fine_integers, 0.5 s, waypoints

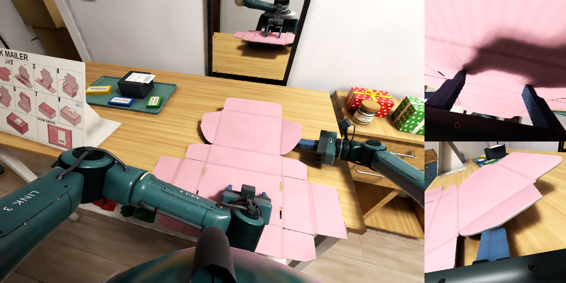R 586 -276 834, 45 86 -24, 89 -46 0, 0. L 402 -95 818, 74 -19 -65, 25 97 0, 84. Base. Head 0 45. Camera 109 0 1311, 71 0 -70, 0 -100 0
58582,-27568,83427,-17642,-10766,-13892,0,40182,-9479,81830,2898,22626,-1381,8402,0,0,0,24,7834

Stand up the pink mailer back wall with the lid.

55573,-23575,88427,-15983,-10143,-14711,0,40022,-9195,80729,2874,22938,-1448,8415,6,35,4,46,7827
